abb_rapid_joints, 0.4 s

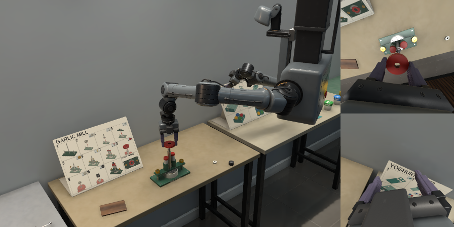R joints 20 49 -29 134 23 -100 3, 514 -337 1140, 71 -40 -58, -3 -84 54, 94. L joints 109 45 -122 84 -74 15 -104, 547 362 1039, 0 0 -100, -78 -63 0, 56. Torso joints 480. Base. Camera -252 1641 1919, 47 -77 -43, -86 -51 -4
T_ROB_R: MoveAbsJ [19.9,48.8,-28.5,133.6,22.8,-99.8,2.6], vmax, fine, tool0;
T_ROB_R: g_MoveTo 94.0;
T_ROB_L: MoveAbsJ [109.2,45.3,-121.6,84.1,-73.8,15.1,-104.0], vmax, fine, tool0;
T_ROB_L: g_MoveTo 55.8;
Set_torso [479.9];
Set_base [0.0,0.0,0.0];

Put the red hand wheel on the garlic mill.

T_ROB_L: MoveAbsJ [105.7,42.2,-120.9,81.5,-71.0,13.9,-102.1], vmax, fine, tool0;
T_ROB_L: g_MoveTo 46.1;
